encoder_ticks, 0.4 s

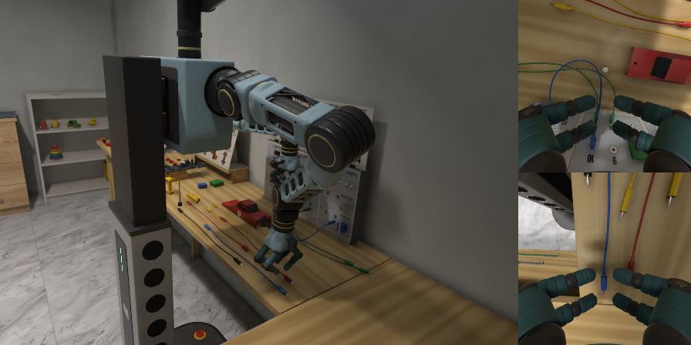R joints 17 86 -85 135 32 -51 67, 165 -286 49, -4 5 -100, 100 3 -4, 18, tips 19 -17 109, 19 17 109, -19 17 109, -19 -17 109. L joints 59 9 -81 90 58 -92 -5, 405 -40 156, 2 0 -100, -13 99 0, 19, tips 19 18 109, 19 -17 109, -19 -17 109, -19 18 109. Torso joints 757. Base. Camera -366 -887 593, 57 76 -31, 81 -59 5
2244,3027,1085,3589,2416,1465,2815,18,19,-17,109,19,17,109,-19,17,109,-19,-17,109,2720,2154,1123,3067,2710,1000,1990,19,19,18,109,19,-17,109,-19,-17,109,-19,18,109,757,0,0,2048

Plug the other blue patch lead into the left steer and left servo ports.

2222,2999,1072,3564,2342,1472,2875,18,19,-17,109,19,17,109,-19,18,109,-19,-18,109,2602,2244,1109,3326,2630,925,2395,19,19,18,110,19,-18,110,-19,-17,109,-19,18,110,757,0,0,2048
